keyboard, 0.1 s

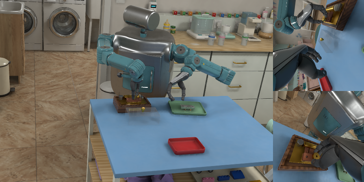R 62 790 1800, 0 100 -1, 20 1 98, 21, tips 16 26 124, 25 61 125, 6 63 126. L 285 741 1701, 16 82 -54, 96 -1 28, 41, tips 15 -19 125, 24 -75 125, 6 -75 125. Base. Camera 1680, 4 39 92, 100 -9 0

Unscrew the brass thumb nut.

R> e5 z3 thumb 0 -2 0 index 0 1 0 middle 0 2 0
